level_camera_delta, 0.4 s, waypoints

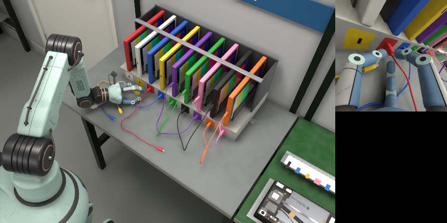R -133 1163 1028, 95 17 27, 30 -13 -95, 17, tips 0 -18 147, 14 8 146, -14 8 146. Base. Camera 1205, -1 79 62, 100 1 0

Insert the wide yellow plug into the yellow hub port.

R468476501500500500504t500500499i503501500m498502500 B500500500
